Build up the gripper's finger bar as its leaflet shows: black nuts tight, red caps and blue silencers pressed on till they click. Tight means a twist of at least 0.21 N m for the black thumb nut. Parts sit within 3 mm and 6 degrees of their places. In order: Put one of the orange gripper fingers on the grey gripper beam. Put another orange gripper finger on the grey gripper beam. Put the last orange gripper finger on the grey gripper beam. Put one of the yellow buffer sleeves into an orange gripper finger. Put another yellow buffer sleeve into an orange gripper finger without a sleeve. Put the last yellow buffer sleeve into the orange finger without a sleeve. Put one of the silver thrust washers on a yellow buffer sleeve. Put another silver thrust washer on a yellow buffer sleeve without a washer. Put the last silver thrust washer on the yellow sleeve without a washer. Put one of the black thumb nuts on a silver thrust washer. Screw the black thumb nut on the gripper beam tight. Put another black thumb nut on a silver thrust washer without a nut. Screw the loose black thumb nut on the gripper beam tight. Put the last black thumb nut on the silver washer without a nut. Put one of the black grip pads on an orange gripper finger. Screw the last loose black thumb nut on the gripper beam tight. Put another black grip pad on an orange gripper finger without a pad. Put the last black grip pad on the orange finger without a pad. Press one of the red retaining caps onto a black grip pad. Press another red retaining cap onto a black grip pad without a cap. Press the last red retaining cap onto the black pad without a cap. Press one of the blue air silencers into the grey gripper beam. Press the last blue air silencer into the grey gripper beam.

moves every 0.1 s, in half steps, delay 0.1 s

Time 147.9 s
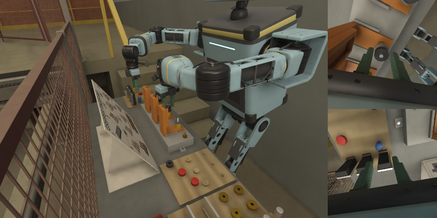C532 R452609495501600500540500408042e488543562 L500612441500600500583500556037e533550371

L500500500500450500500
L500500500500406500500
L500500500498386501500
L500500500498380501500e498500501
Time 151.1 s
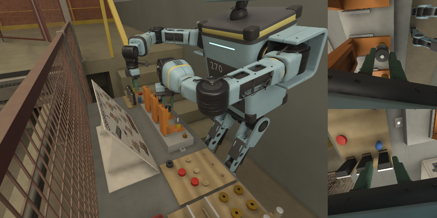C532 R452609495501600500540500408042e488543562 L500612441500600500599500510028e535562372

L504500499499600498500e497482499
L502500499500618500500
L502500499502620499500
L502500499501620497500
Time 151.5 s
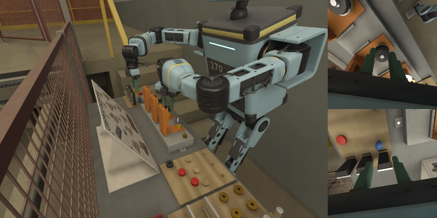C532 R452609495501600500540500408042e488543562 L500612441500600500576500435028e534560372

L502500499502618499500e497484499
L500500500502620499500
L501500502502618499500
L501500502502620499500
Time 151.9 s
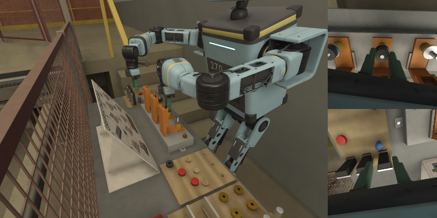C532 R452609495501600500540500408042e488543562 L500612441500600500497500400028e534557371

L501500502502618499500e497486499
L501500502502618499500
L501500504502618499500
L501500504504618499500
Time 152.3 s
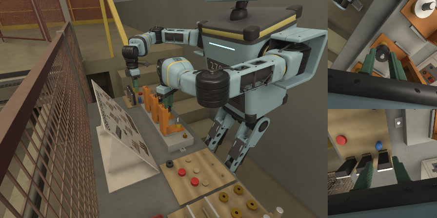C532 R452609495501600500540500408042e488544562 L500612441499600499421499439028e533555371

L501500504503620497500e500490500
L501500504501620497500
L502500506501618497500
L504500505501618497500
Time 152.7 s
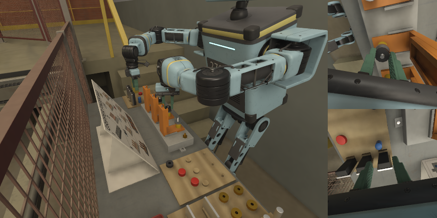C532 R452609495501600500540500408042e488543562 L500612441499600500403499523028e533553371

L504500505501620497500e499492503
L504500505501620497500
L504500505501620497500
L506500504501620497500
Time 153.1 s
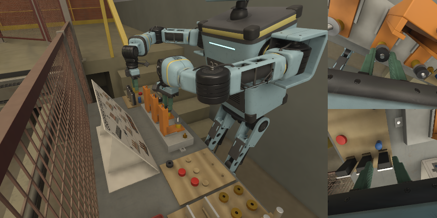C532 R452609495501600500540500408042e488543562 L500612441499600500457500590028e533552371

L506500504501618497500e497492503
L505500502501620497500
L505500502501620497500
L505500502501618497500
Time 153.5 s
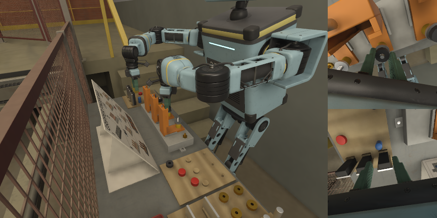C532 R452609495501600500540500408042e488543562 L500612441499600500543500590028e533551371

L505500502501610497515e499492503
L504500500501570497510
L502500499500526500500
hold
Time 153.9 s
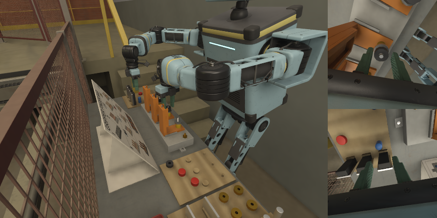C532 R452609495501600500540500408042e488543562 L501612441500600500583500556038e533550371

L500500500500492500500
L500498500499450498500
L500500500499406498500
L500500500500386500500
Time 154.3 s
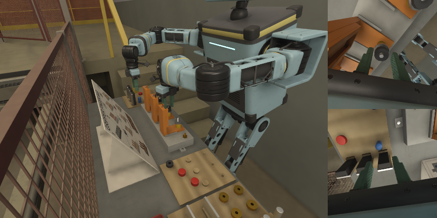C532 R452609495501600500540500408042e488543562 L500612441500600500558500581038e533551372

L500500500498382501500e499500498
L500500500498382501500
L500500500498380501500
L500500500498380501500e502504499
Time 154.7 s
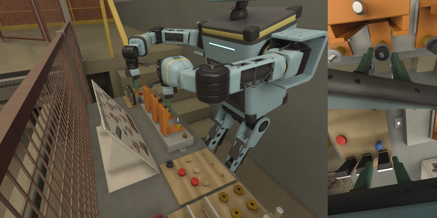C532 R452609495501600500540500408042e488544562 L501612441500600500473500596038e533552371

L500500500500382500500
L498500501500382500500
L500502500498382501500e500504500
L500500500497382499500
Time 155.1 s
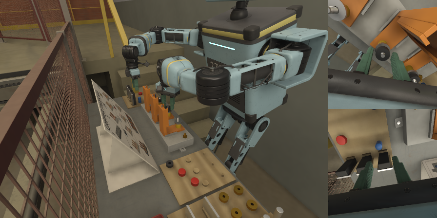C532 R452609495501600500540500408042e488543562 L500613441500600500408500540038e533553371

L500500500500382500500
L500500500500382500500e502506499
L500500500498382501500
L500500500497382499500
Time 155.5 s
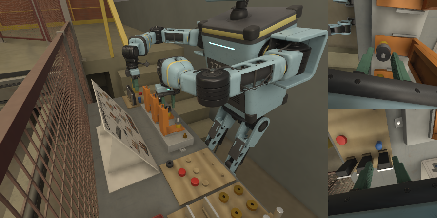C532 R452609495501600500540500408042e488543562 L500612441500600500411500454038e534554371

L500502500500382500500
L500500500500382500500e501506497
L502500499500382500500
L500500500498382501500
